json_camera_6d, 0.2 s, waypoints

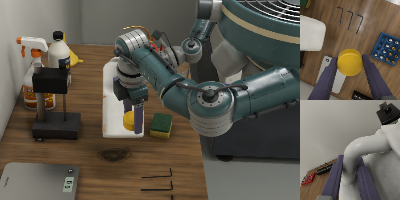R -91 -56 1359, -92 38 -8, -5 9 99, 24. L -40 49 1142, -2 69 72, 44 65 -62, 46. Camera 1905, 6 -82 -57
{"right": {"position": [-0.091, -0.056, 1.359], "rotation": [-0.381, -0.923, 0.061, -0.052, 0.087, 0.995], "gripper": 0.024}, "left": {"position": [-0.040, 0.049, 1.142], "rotation": [0.899, -0.301, 0.318, 0.438, 0.653, -0.618], "gripper": 0.046}}

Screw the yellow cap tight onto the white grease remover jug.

{"right": {"position": [-0.091, -0.028, 1.318], "rotation": [-0.392, -0.916, -0.080, -0.101, -0.044, 0.994], "gripper": 0.000}, "left": {"position": [-0.040, 0.041, 1.141], "rotation": [0.817, -0.384, 0.430, 0.576, 0.581, -0.575], "gripper": 0.037}}
